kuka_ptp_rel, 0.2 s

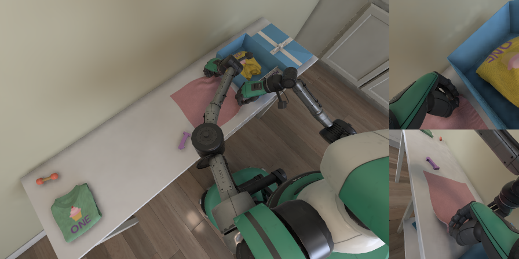R joints 34 26 -22 113 54 -82 -21, 494 -80 38, 4 7 -100, 51 86 8, 0, tips 16 45 122, 21 57 125, 4 54 124, -12 52 122, -28 54 109. L joints 86 0 -82 48 41 -65 64, 695 -43 22, 2 -2 -100, -99 -12 -2, 0, tips 16 -44 121, 21 -59 124, 4 -60 124, -13 -58 121, -27 -60 109. Torso joints 197. Base. Camera 236 293 759, 30 -15 -94, -42 -91 1

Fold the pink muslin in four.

R: PTP_REL {A1 2.20, A2 -0.65, A3 -1.73, A4 0.65, A5 -1.96, A6 -1.82, A7 1.85}
R: GRIP(0.1)
L: PTP_REL {A1 0.43, A2 3.81, A3 1.87, A4 5.21, A5 0.75, A6 -0.85, A7 0.51}
L: SET_index({index_x 0.1, index_y 1.3, index_z 0.1})
L: SET_ring({ring_x 0.0, ring_y 0.9, ring_z 0.0})
